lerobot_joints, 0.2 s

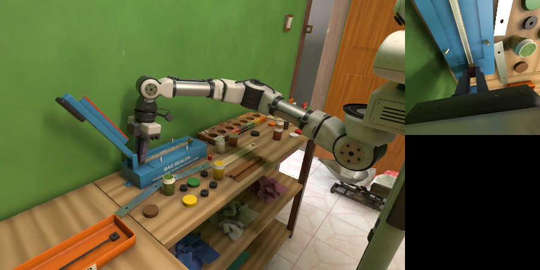R joints 7 101 -87 73 103 -85 -24, 767 355 85, 1 20 -98, -100 -2 -1, 15. Torso joints 511. Base. Camera 149 743 495, 61 -67 -42, -73 -68 4
{"j1.pos": 6.6, "j2.pos": 100.8, "j3.pos": -86.9, "j4.pos": 73.3, "j5.pos": 103.3, "j6.pos": -85.2, "j7.pos": -23.6, "grip.pos": 14, "t1.pos": 511.0, "forward.pos": 0.0, "left.pos": 0.0, "turn_left.pos": 0.0}

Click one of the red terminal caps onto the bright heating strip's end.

{"j1.pos": 6.6, "j2.pos": 100.9, "j3.pos": -86.8, "j4.pos": 73.2, "j5.pos": 103.4, "j6.pos": -85.4, "j7.pos": -23.6, "grip.pos": 25, "t1.pos": 511.2, "forward.pos": 0.0, "left.pos": 0.0, "turn_left.pos": 0.0}
